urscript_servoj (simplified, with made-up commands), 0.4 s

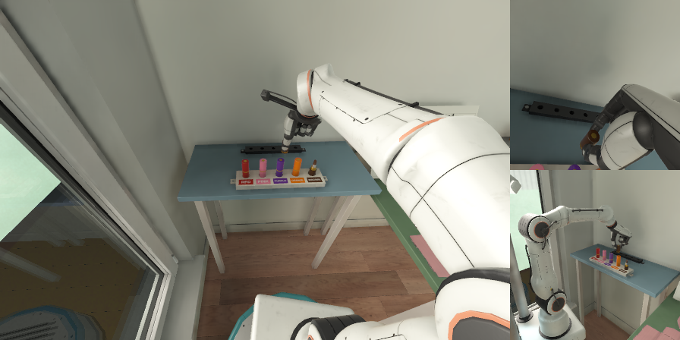R joints -13 -9 106 -24 51 19, 598 126 136, 8 17 -98, 98 -20 4, 9, tips 22 44 176, 22 85 178, 10 64 89, -14 61 79, -31 59 72. Torso joints 292. Base. Camera 23 168 515, 73 10 -67, 13 -99 0
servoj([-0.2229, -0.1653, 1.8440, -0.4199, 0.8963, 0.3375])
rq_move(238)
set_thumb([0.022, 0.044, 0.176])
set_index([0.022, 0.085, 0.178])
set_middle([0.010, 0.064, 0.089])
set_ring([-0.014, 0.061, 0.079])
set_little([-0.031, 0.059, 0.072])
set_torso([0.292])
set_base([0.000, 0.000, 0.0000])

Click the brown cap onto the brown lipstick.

servoj([0.0189, -0.2472, 1.8881, -0.1911, 0.9281, -0.0527])
rq_move(255)
set_thumb([0.022, 0.059, 0.172])
set_index([0.024, 0.071, 0.173])
set_middle([0.009, 0.064, 0.089])
set_ring([-0.015, 0.060, 0.080])
set_little([-0.030, 0.059, 0.073])
